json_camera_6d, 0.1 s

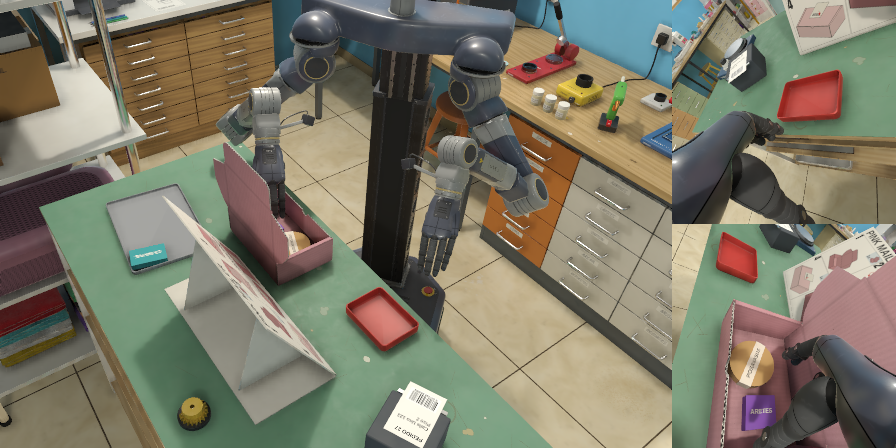R -145 -62 1493, -2 75 66, 13 66 -74, 96, tips 15 -10 124, 24 103 125, 6 104 125, -10 40 66, -21 39 60. L 212 63 1387, -3 74 67, 31 -63 71, 96, tips 15 12 123, 21 -106 124, 4 -106 125, -13 -107 122, -28 -104 102. Base. Camera 1068, 3 -74 -67
{"right": {"position": [-0.145, -0.062, 1.493], "rotation": [0.992, -0.067, 0.111, 0.128, 0.662, -0.739], "gripper": 0.096, "thumb": [0.015, -0.010, 0.124], "index": [0.024, 0.103, 0.125], "middle": [0.006, 0.104, 0.125], "ring": [-0.010, 0.040, 0.066], "little": [-0.021, 0.039, 0.060]}, "left": {"position": [0.212, 0.063, 1.387], "rotation": [-0.950, -0.226, 0.214, 0.310, -0.630, 0.712], "gripper": 0.096, "thumb": [0.015, 0.012, 0.123], "index": [0.021, -0.106, 0.124], "middle": [0.004, -0.106, 0.125], "ring": [-0.013, -0.107, 0.122], "little": [-0.028, -0.104, 0.102]}, "base": [0.000, 0.000, 0.000]}

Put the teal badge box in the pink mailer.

{"right": {"position": [-0.178, -0.101, 1.531], "rotation": [0.986, -0.091, 0.136, 0.162, 0.660, -0.734], "gripper": 0.096, "thumb": [0.015, -0.008, 0.125], "index": [0.024, 0.101, 0.125], "middle": [0.006, 0.101, 0.125], "ring": [-0.010, 0.040, 0.066], "little": [-0.021, 0.039, 0.060]}, "left": {"position": [0.212, 0.063, 1.387], "rotation": [-0.950, -0.225, 0.215, 0.310, -0.630, 0.712], "gripper": 0.096, "thumb": [0.015, 0.012, 0.123], "index": [0.021, -0.106, 0.124], "middle": [0.004, -0.106, 0.125], "ring": [-0.013, -0.107, 0.122], "little": [-0.028, -0.104, 0.102]}, "base": [0.000, 0.000, 0.000]}
